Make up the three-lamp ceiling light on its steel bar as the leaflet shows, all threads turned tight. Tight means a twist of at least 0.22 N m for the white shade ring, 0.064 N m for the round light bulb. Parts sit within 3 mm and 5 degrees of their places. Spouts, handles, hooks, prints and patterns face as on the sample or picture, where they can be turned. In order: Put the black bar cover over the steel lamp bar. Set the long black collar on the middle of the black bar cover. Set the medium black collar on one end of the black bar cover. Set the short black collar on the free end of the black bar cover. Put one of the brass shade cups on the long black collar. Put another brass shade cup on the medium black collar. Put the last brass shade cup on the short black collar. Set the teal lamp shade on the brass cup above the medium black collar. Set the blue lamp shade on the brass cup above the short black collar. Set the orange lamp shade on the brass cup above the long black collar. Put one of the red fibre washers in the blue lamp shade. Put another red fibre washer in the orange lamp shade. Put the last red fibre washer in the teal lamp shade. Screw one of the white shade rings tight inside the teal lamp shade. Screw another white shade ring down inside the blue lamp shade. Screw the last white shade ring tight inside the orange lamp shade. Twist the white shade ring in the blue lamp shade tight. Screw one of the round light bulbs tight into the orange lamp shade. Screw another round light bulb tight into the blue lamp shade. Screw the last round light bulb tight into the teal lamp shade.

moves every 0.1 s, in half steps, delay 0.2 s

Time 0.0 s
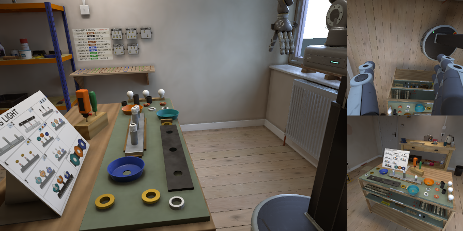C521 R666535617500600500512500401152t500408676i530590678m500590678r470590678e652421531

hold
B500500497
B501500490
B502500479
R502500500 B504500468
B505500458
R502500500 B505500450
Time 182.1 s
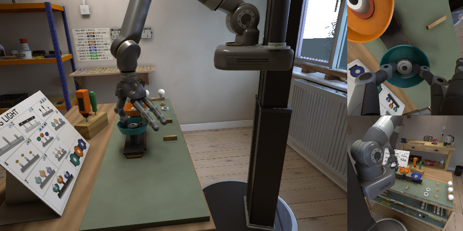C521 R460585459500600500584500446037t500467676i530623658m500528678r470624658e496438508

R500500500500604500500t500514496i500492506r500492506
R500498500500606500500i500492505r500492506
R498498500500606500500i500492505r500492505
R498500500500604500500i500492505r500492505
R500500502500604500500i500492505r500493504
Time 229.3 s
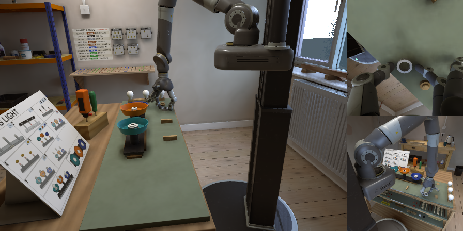C521 R487608577500600500418500557053t500461676i530621660m500537678r470623659e507443560

Rt500505499i500503497m500493499r500501499
Rt500509498i500499500m500488497r500498502
Rt500512497i500495504m500484495r500494505
Ri500494505m500486496r500492506
Rt500512497i500495504r500492506
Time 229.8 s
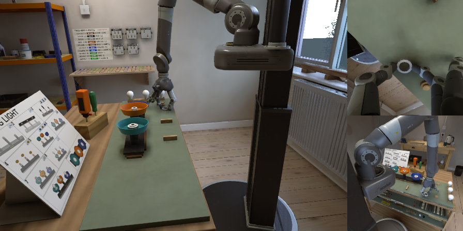C521 R487608577501600499418501557036t500467676i530616665m500526677r470619662e507443560

Ri500496502r500494504
Ri500497502r500498501
Ri500497502
R498500500i500494503r500503498
R498486500i500496502
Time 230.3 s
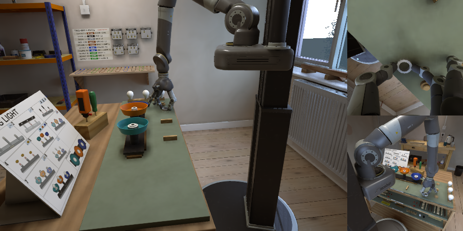C521 R487608576501600499418501557035t500468675i530609669m500526677r470605672e507443560

R498462500i500497502m500487496r500504497
R500430498500498502500i500495503
R497408490500494500500
R487402468500482500500i500498501m500486496
R477408443500470500500i500499500
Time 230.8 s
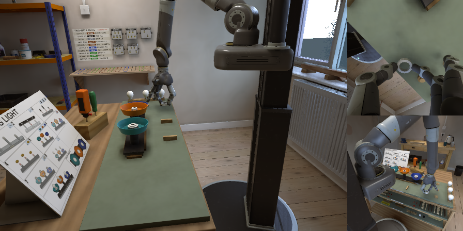C521 R487594576500600500417500555035t500468675i530601674m500527677r470602674e513432554

R467430416500456498500
R461454399500446498500
R458470393500442498500i500497501
R456474391500442498500
R456474391500442500500i500496501
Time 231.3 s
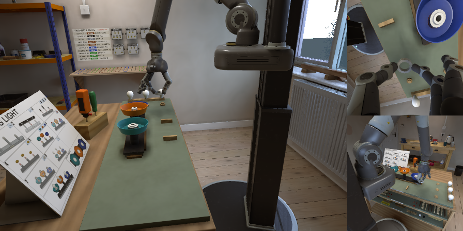C521 R479577556500600500402500521035t500469675i530600674m500527677r470602674e518419540

R456474391500442500500
R457474391500442500500
R456474391498442500500
R456474391498440500500
R458478393500442500500
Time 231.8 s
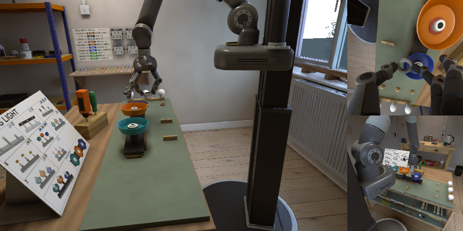C521 R467570525500600501406500465035t500469675i530595676m500527677r470602674e517416524

R460492397500446500500
R464510408498452500500
R475530443498470500500
R491540479500488500500
R499528496
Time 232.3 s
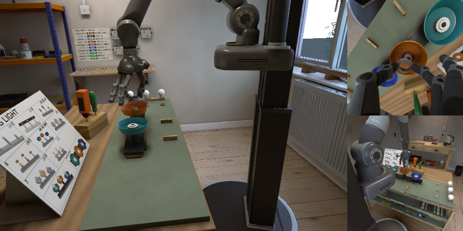C521 R456568498500600500435500424035t500469675i530595676m500527677r470602674e513418515

R500510500
hold
hold
R500508502
R500516502
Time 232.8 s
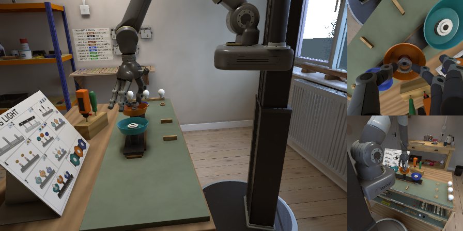C521 R455573497500600500437500422035t500469675i530595676m500527677r470602674e508423514

R500518500
R500516500
R500516500
R500514500
R500508500
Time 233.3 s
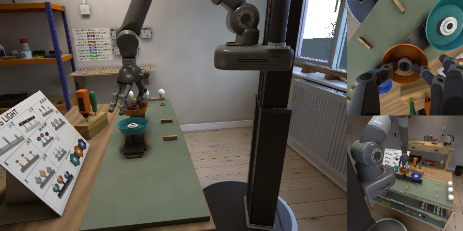C521 R455577497500600500437500422035t500469675i530595676m500527677r470602674e506425513

hold
hold
R500502500500522500500t500512497i500500501m500483495
R500502500498548500500t500513496m500482494
R500502502500576500500
R500502502500600500500i500499500
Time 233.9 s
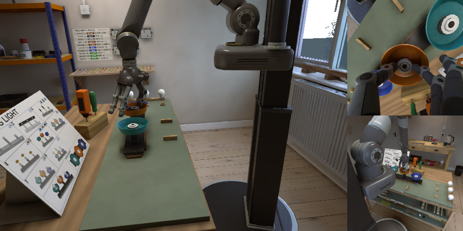C521 R455579497500600500432500427035t500469675i530595676m500527677r470602674e505426512

R500502502500612500500m500481494
R502500502500614500500
R502500502500612500500
R502502502500612500500
R502502502500612500500
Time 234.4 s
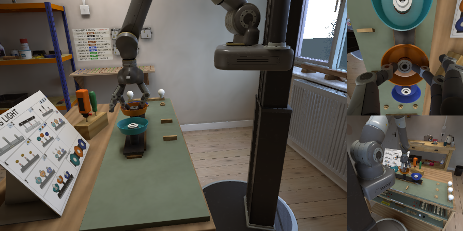C521 R455579497500600500400500509035t500469675i530594676m500527677r470602674e506425503

R502500502500612500500
R502500500500610500500
R502500500502610500500
R502500500502610500500
R502500500500610500500
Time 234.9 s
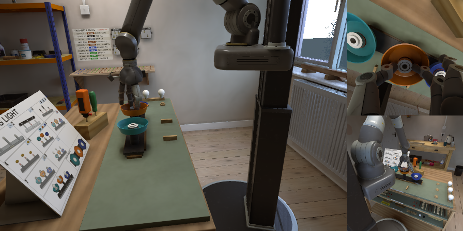C521 R456579497500600499462501592035t500469675i530595676m500527677r470602674e508426491

R502500500500610502500
R502500500502610500500
R502500500502610500500
R502502500500610500500
R502500500500610500500
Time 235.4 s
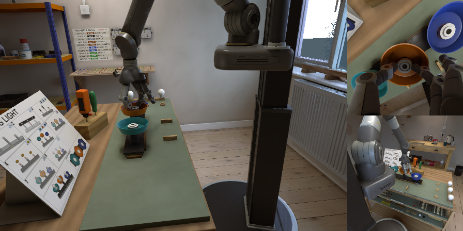C521 R456579497500600500563500577035t500469675i530595676m500527677r470602674e510430476

R502500498500608500500
R502500498502596500500
R500500500500578500500
R500500500500544500500
R502500500500514500500
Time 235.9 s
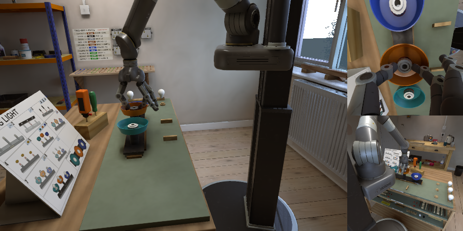C521 R456579497500600500599500486035t500469675i530595676m500527677r470602674e514438461

hold
hold
R500500500500496498500t500507498m500491497r500503498
R500500500500494498500t500501500m500499500r500501500
R502502500500486500500t500499500m500501500
